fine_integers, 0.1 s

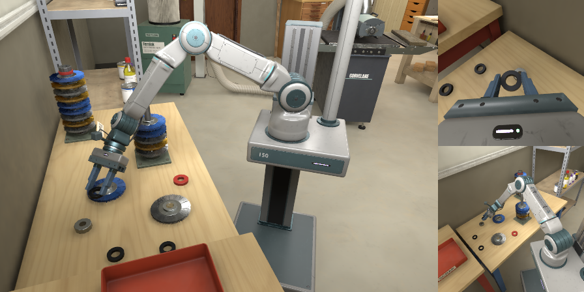R 502 -531 125, 75 -10 -65, -13 -99 0, 44. Base. Camera 1102 28 730, -82 -23 -52, -28 96 1
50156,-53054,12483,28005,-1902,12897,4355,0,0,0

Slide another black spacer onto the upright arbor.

45834,-53571,16267,27925,-2143,12860,3360,8,-1,2
